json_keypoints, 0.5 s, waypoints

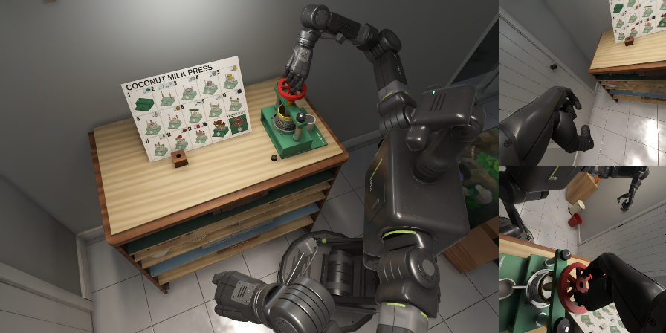R 367 -333 267, 26 1 -97, -8 100 -1, 13, tips 14 28 124, 15 66 125, 6 45 63, -10 43 56, -22 42 51. L 372 368 321, 0 0 -100, -98 18 0, 21, tips 17 -22 107, 17 -72 108, 6 -43 74, -10 -40 66, -22 -39 60. Base. Camera 334 485 977, 12 -54 -83, -97 -23 1
{"right": {"points": [336.5, -334.5, 382.7, 368.8, -349.1, 266.9, 366.1, -316.5, 266.7], "thumb": [14.4, 27.9, 123.9], "index": [15.2, 66.5, 125.2], "middle": [6.4, 44.7, 62.7], "ring": [-10.0, 43.0, 55.9], "little": [-21.8, 41.6, 51.3]}, "left": {"points": [372.6, 368.3, 441.0, 352.1, 372.1, 321.1, 392.0, 364.7, 320.9], "thumb": [16.6, -21.9, 106.8], "index": [16.7, -71.7, 107.8], "middle": [6.2, -43.3, 74.0], "ring": [-10.0, -39.8, 65.9], "little": [-21.6, -38.6, 59.8]}, "base": [0.0, 0.0, 0.000]}

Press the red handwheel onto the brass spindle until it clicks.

{"right": {"points": [336.0, -333.1, 379.5, 367.5, -340.7, 263.5, 365.8, -320.7, 263.4], "thumb": [18.4, 53.9, 113.9], "index": [19.4, 38.5, 114.2], "middle": [6.4, 44.2, 63.1], "ring": [-10.4, 42.4, 56.0], "little": [-21.2, 40.9, 51.5]}, "left": {"points": [372.9, 368.2, 440.9, 351.8, 372.0, 321.0, 392.5, 364.4, 320.7], "index": [17.0, -72.0, 107.9], "middle": [6.3, -43.3, 74.1], "ring": [-10.1, -39.8, 65.8], "little": [-21.3, -38.6, 59.9]}, "base": [0.1, 0.0, 0.000]}
